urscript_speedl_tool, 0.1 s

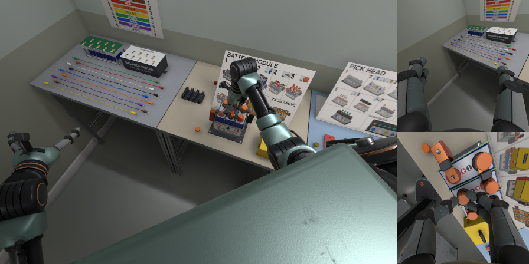R 152 638 487, 0 100 0, 71 0 71, 14, tips 0 -16 145, 12 14 146, -12 15 146. L -446 452 263, -40 37 84, 91 25 33, 126, tips 0 75 145, 12 -74 147, -12 -74 147. Base. Camera 801, 0 86 52, 100 0 0

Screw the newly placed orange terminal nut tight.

speedl(in_tool([-0.003, 0.000, -0.003, 0.00, 0.00, -0.81]), a=5) # right
rq_move(255) # right
set_thumb([0.000, -0.025, 0.011]) # right
set_index([0.000, 0.012, 0.008]) # right
set_middle([0.000, 0.020, 0.010]) # right
speedl(in_tool([0.000, 0.000, 0.000, 0.00, 0.00, 0.00]), a=5) # left
rq_move(0) # left
set_thumb([0.000, 0.000, 0.000]) # left
set_index([0.000, 0.000, 0.000]) # left
set_middle([0.000, 0.000, 0.000]) # left
set_base([0.000, 0.000, 0.00])
